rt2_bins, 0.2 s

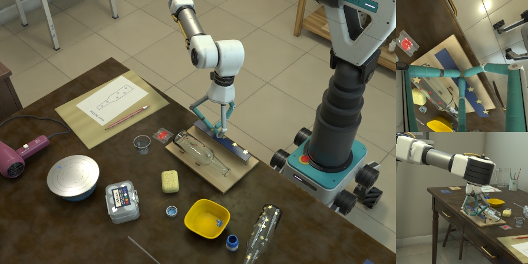R 483 -191 20, 21 -1 -98, -47 88 -11, 9, tips 0 -11 167, 10 5 167, -9 5 168. Camera 1181 463 1087, -47 -48 -74, -70 72 -3

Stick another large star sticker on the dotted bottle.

0 128 128 128 128 128 128 245 128 130 128 130 130 128 126 130 128
